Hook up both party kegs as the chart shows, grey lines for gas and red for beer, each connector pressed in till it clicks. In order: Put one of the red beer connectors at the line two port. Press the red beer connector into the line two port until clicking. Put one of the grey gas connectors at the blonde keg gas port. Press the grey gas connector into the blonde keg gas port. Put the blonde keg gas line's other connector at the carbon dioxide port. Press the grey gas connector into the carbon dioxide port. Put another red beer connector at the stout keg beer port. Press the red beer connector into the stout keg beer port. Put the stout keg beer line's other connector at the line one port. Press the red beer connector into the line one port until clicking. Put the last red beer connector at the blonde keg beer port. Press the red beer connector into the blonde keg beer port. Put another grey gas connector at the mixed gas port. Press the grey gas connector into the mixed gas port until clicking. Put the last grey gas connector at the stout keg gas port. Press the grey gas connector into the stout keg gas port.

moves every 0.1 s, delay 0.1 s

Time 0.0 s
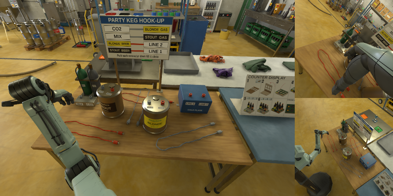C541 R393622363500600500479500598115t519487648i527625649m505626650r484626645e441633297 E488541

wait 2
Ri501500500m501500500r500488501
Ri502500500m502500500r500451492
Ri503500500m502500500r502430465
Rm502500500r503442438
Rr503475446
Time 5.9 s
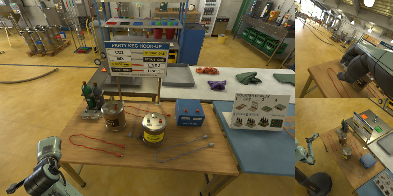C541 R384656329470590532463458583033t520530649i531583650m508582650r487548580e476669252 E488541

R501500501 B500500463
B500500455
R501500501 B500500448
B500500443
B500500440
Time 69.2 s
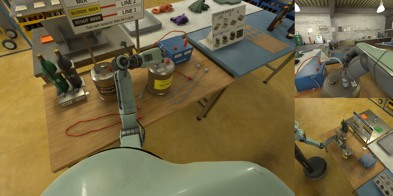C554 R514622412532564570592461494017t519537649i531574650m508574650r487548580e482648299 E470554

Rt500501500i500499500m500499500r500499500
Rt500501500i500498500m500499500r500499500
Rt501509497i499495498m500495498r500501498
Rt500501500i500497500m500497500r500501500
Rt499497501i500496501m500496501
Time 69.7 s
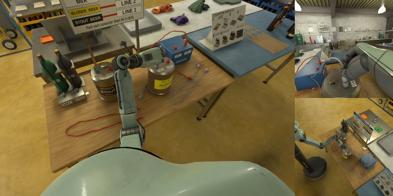C554 R514622412532564570592460495009t520542648i530570650m508570649r487548579e482648300 E470554

hold
Ri500494499m500495500
R500500500t500499500i500492499m500495500
Rm500495500
Ri500493499m500495500
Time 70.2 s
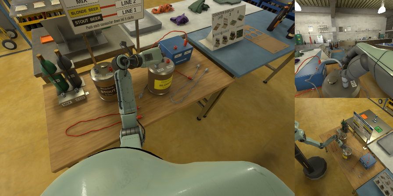C554 R514622412532564570592460495006t519539649i531564651m508563650r487549579e482648300 E470554

Rt500507499i499496499m500498499
Rt501515496i498493497m499495497r500500497
Rt502522494i497489496m499492495
Rt503525492i497488495m499489494r500500496
Rt503527490i496488495m499488493r500500497
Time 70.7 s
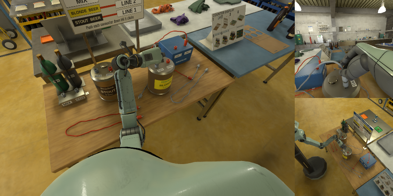C554 R514622412531564570592460495000t519542648i531559650m508561650r487549577e482648300 E470554

Rt504529488i496487494m498485492r500500497
Rt504530488r500500497
Ri496488495r500501497
Rt503530488r500501497
Rm496484492r500501497
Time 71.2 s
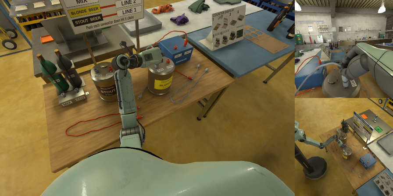C554 R514622412531564570592460495000t520543648i531557649m510561650r487549572e482648300 E470554

Ri495487494m496484491r500501497
Rt504531487
R501501499r500501498
R501504497r500501499
R501507497m499484491
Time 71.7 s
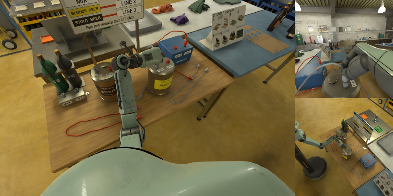C554 R514622412531564570592460495000t518543648i526558649m507561650r487551568e482648300 E470554

R499512499
R498515502
R499517504i500486494
R499518504t503530488
hold
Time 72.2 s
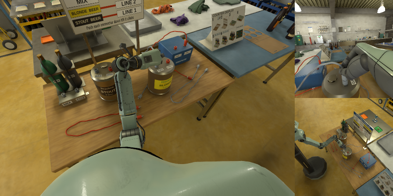C554 R514624412532563571592460494000t520544648i524558649m511562650r487551567e482649299 E470554

R499514502
hold
hold
hold
hold
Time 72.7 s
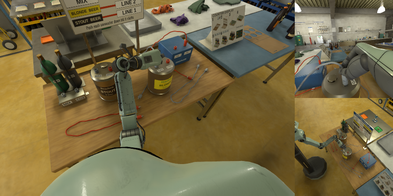C554 R514624412532563571592460494000t520544648i524558649m511562650r487551567e482649299 E470554

hold
hold
hold
hold
hold
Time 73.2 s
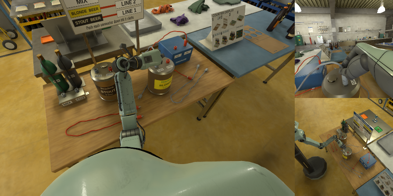C554 R514624412532563571592460494000t520544648i524558649m511562650r487551567e482649299 E470554

R500508500
R501503499
R501501499
R501499499m496484492
Rt501520493i503492497m497492495r500499503
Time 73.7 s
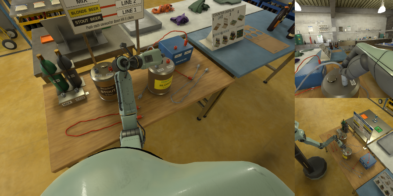C554 R514623411531564570592460495000t520544648i524558649m510561650r487551567e482649298 E470554

Rt500501498i506508500m499508498r500499506
Rt499488500i506521501m500520500r500496509
Rt498485501i503523500m500521500r500497508
Rt497484501i502518500m500514501r500499506
Rt499494500i501507499
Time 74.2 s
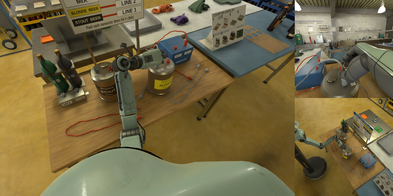C554 R514623411532564570592460495029t520532648i530580650m508581649r487547578e482649298 E470554

Rt500499500i500501500
hold
R500499500t500501500
R499498499m500499500
R496495492t500501500
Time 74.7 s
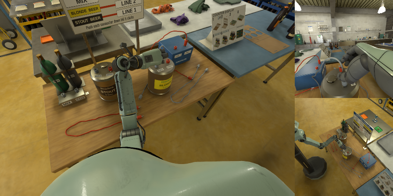C554 R514623411532564570592460495035t519529648i531583650m508583650r487548580e482649298 E470554

R492491483
R488486474499499500500
R484484470497496498500
R482491475492490495500
R482501483487483492500
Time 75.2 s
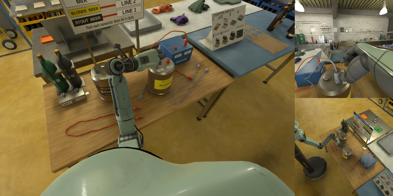C554 R508617399529566569591458501034t519530648i531583650m508582650r487548580e480651294 E470554

R483508491485479489500
R485511495484479488500
R486513498485479488500
R486515500485478488500
R486517501485478487500
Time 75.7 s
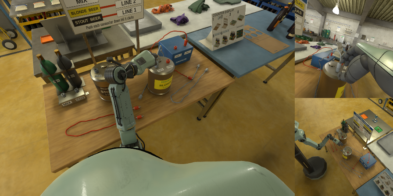C554 R499623395520579558571448547034t519530648i531583650m508582650r487548580e482656286 E470554

R487518502486478487500
R489520503487478487500
R489522503487478488500
R490524504487478488500
R491525505487478488500
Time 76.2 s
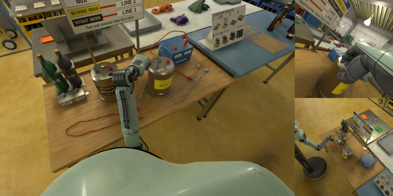C554 R492634396520588543529453583034t519530648i531583650m508582650r487548580e485658283 E470554

R492526505487477489500
R493527506487476490500
R494529506488476490500
R495531505488475491500
R497532504488474493500
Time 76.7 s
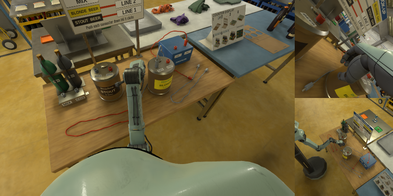C554 R488650398523592531480474594034t519530648i531583650m508582650r487548580e489657285 E470554

R498531504489474495500
R499532503490474497500
R501532502490473498500
R503530500491474500500
R504529498491476502500
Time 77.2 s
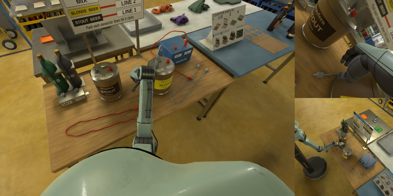C554 R487666399519595523438493578034t519530648i531583650m508582650r487548580e495654291 E470554

R504525497493479504500
R504521497495482505500
R503517496496488504500
R502515496497493503500
R500509498499497502500
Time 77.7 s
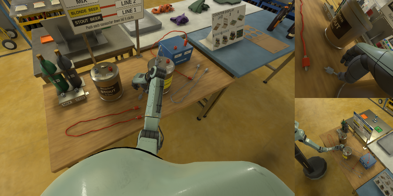C554 R488679397506598516414497551034t519530648i531583650m508582650r487548580e501650296 E470554

hold
R500500500500500500500
hold
R500500499
R499505496500497500500
R498511494499494500500
R498517493499492500500
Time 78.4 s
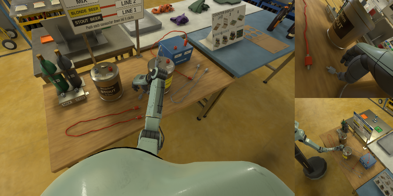C554 R488682396503599516411495546034t519530648i531583650m508582650r487548580e502650296 E470554

R499521494499492500500
R499521495499495501500
R499518497t500501500i500499500m500499500
R500515499t500502500
R500511500t501510498i500495499m500495499r500500498
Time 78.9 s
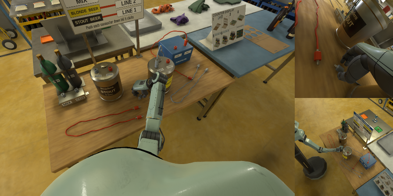C554 R487693393501599514407495537033t519530648i531583650m508582650r487548580e502651295 E470554

R500506500t501500500i501500500m499500500r500500501
Rt501507498i500496499m500496499r500500499
Rt500497501i500500501m500500501r500500501
Rt499500501i500497500m500496500
Rt499500502i500497501m500496501
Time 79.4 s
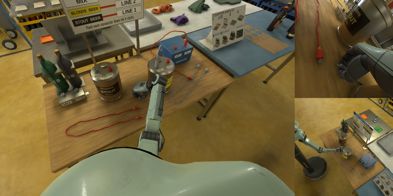C554 R487696393501599514407495537023t520537647i531579649m508578649r487548579e502651295 E470554

Rt499502501i500495500m500495500
Rt500503500i500495500m500495500
Rt499500500i500494500m500500499
Rt500505499i499498499m500498499
R500501500t501515496i499495498m500494498r500501497
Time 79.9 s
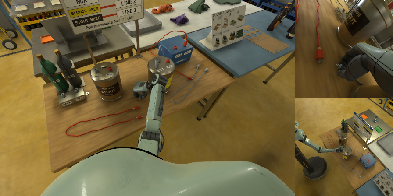C554 R487695393501599514407495537018t520536649i531574650m508574650r487548580e502651295 E470554

Rt502524492i498491496m499489496r500500496
Rt503526491i498489496m499488495
Ri498488496r500500497
Rr500500497
Rr500500497
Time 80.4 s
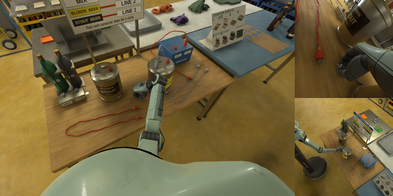C554 R487695393501599514407496537015t520539648i530573650m508573649r487548575e502651295 E470554

Rr500501497
Rr500501497
R499500500
R495499498500501500500r500501497
R491498495500504500500
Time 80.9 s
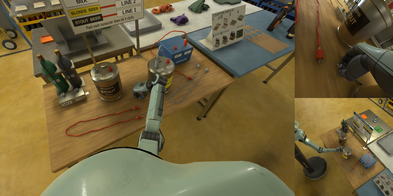C554 R487695393501599514407495537015t520539648i530573650m508573649r487550571e502651295 E470554

R486497492501507499500
R481496489501509499500r500502499
R477498487501510500500
R475499487501511500500
R477500488500511500500
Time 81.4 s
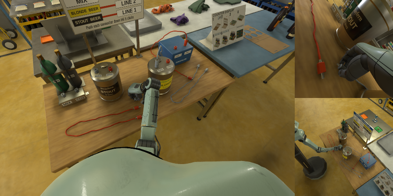C554 R480694389503599515412496547015t520539648i530573650m508573649r487552568e497657286 E470554

R480501489500509500500
R485503491501506500500
R490503495501505500500t501519494i499491497m500491496
R495502497t500506498i500497499m500497499
R498500499t500499500i500501500m499500500
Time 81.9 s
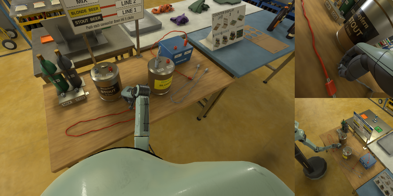C554 R469695383507599515422496562015t520539648i531573650m508573649r487552568e493661276 E470554

Rm500501500
Ri500501500m500501500
Rt500500499i500501500m500501500
Rt500498500i500503500m500503500
Rt500493500i500507500m500507500r500498503
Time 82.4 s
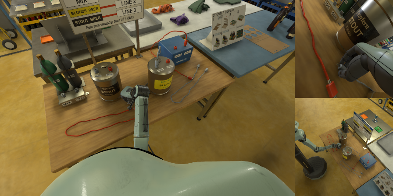C554 R468695383506599515422496563020t520536648i531575650m508575650r487552568e492661276 E470554

Rm500507500r500497507
Rr500497508
Rr500499507
Rr500499505
R500499500
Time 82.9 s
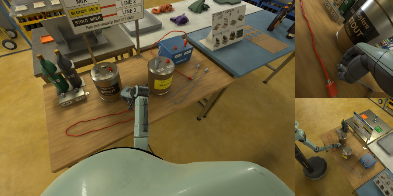C554 R468695383506599515422496563033t519530648i531582650m508583650r487549576e492661276 E470554

R501494501498500502500
R501489502495500504500r500500501
R504483505492500506500
R507480507490500508500
R509481510489500509500
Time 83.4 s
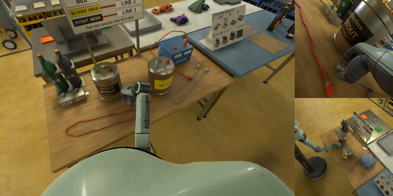C554 R468692383502599510422496563034t519530648i531582650m508583650r487548579e494659281 E470554

R511485512489500509500
R511489512491500507500
R510494510493500505500
R505497505496500503500
R501499501
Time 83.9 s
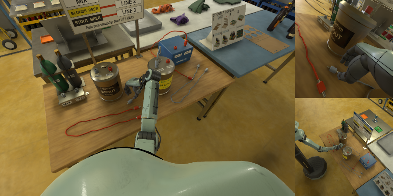C554 R473683389486599490423496564034t519529648i531582650m508583650r487548580e499651296 E470554

hold
hold
R496503496
R493507492499500501500
R491513489
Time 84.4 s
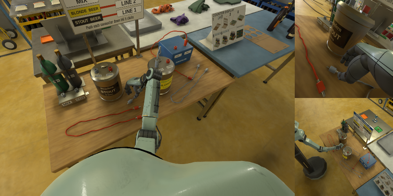C554 R473684388486598489423496564034t519529648i531582650m508583650r487548580e499651296 E470554

R491518489498499501500
R493519493
R496518496499500501500t500501500i500499500m500498500
R498515497500500501500t500503500
R499510499t501511498i499495499m500495498r500501498
